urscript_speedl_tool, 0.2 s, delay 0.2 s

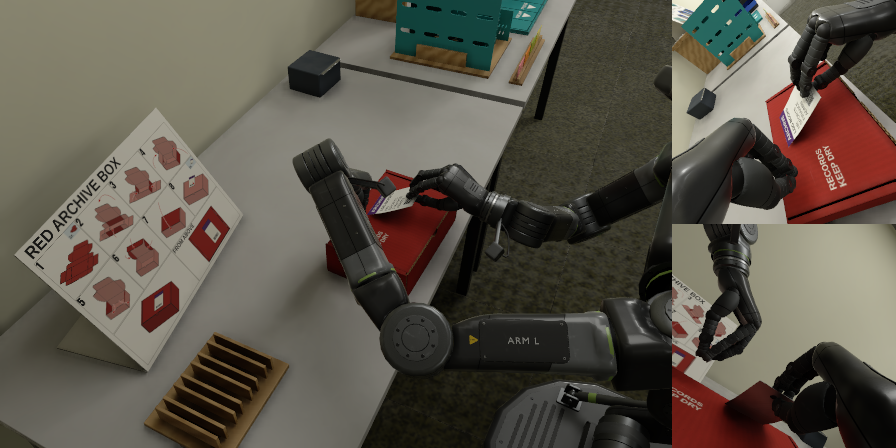R 131 728 837, -75 50 43, -43 -87 25, 0, tips 15 41 123, 24 51 125, 6 52 125, -10 43 56, -22 41 51. L 15 734 780, 0 100 0, -40 0 -92, 0, tips 14 -40 124, 21 -49 125, 4 -50 125, -13 -51 122, -27 -53 109. Base. Camera 1647, -2 69 72, 100 3 0

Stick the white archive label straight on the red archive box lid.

speedl(in_tool([0.001, -0.061, 0.012, 0.00, 0.00, 0.00]), a=5) # right
rq_move(255) # right
set_thumb([0.000, 0.000, 0.000]) # right
set_index([0.000, 0.000, 0.000]) # right
set_middle([0.000, 0.000, 0.000]) # right
set_ring([0.000, 0.000, 0.000]) # right
set_little([0.000, 0.000, 0.000]) # right
speedl(in_tool([-0.007, -0.025, 0.007, 0.00, 0.00, 0.06]), a=5) # left
rq_move(254) # left
set_thumb([0.000, 0.000, 0.000]) # left
set_index([0.000, 0.000, 0.000]) # left
set_middle([0.000, 0.000, 0.000]) # left
set_ring([0.000, 0.000, 0.000]) # left
set_little([0.000, 0.000, 0.000]) # left
set_base([0.000, 0.000, 0.00])
